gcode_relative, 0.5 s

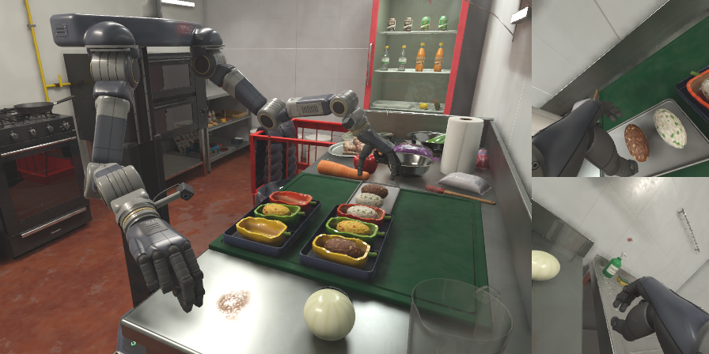R 585 -571 993, 46 -20 -86, 79 -36 50, 14, tips 15 32 124, 24 62 125, 6 61 125, -10 40 66, -21 39 60. L 722 160 981, 0 0 -100, -99 -13 0, 80, tips 15 0 124, 24 -94 125, 6 -94 125, -10 -40 66, -21 -39 59. Base. Camera 890 -904 1350, -43 83 -35, 89 46 -1

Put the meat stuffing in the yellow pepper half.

T2 G91 G1 X-0.1 Y-0.2 Z-18.8 A-0.1 B0.3 C0.4 S86.6
T2 M100 (thumb) 0.0 4.6 0.0
T2 M100 (index) 0.0 -4.2 0.0
T2 M100 (middle) 0.0 -4.8 0.0
